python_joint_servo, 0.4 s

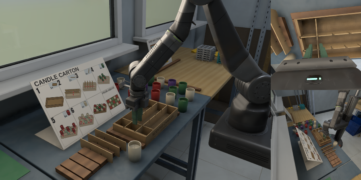R joints -38 44 97 0 39 37, 457 230 73, 0 0 -100, 1 -100 0, 24. Torso joints 482. Base. Camera -53 966 625, 53 -74 -41, -81 -58 1
arm.servo_j([-0.668, 0.765, 1.689, 0.000, 0.683, 0.653])
arm.gripper.move(0.024)
torso.move(0.482)
base.move(0.000, 0.000, 0.000)

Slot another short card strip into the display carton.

arm.servo_j([-0.774, 0.806, 1.504, 0.000, 0.828, 0.760])
